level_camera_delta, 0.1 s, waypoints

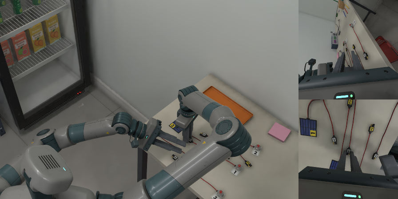R 204 1438 1039, 7 100 -5, -56 0 -83, 16. L 165 1373 947, 91 38 -16, -41 87 -28, 26. Camera 1451, 2 75 66, 100 -3 0

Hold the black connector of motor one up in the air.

R500485500499500499484 L499500502
